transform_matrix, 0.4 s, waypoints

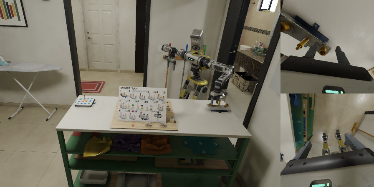R 404 10 263, 0 0 -100, 0 -100 0, 110. L 304 644 98, 0 0 -100, 100 -2 0, 58. Base. Camera 1612 1721 927, -39 -81 -44, -91 42 3
right matrix: 1.000 -0.002 0.001 0.404 -0.002 -1.000 0.000 0.010 0.001 0.000 -1.000 0.263; gripper: 0.110
left matrix: 0.023 1.000 -0.005 0.304 1.000 -0.023 -0.004 0.644 -0.004 -0.004 -1.000 0.098; gripper: 0.058
base: 0.000 0.000 0.000

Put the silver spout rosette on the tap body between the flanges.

right matrix: 1.000 -0.002 0.000 0.404 -0.002 -1.000 0.000 0.009 0.000 0.000 -1.000 0.263
left matrix: 0.038 0.999 -0.005 0.305 0.999 -0.038 0.002 0.645 0.002 -0.005 -1.000 0.098
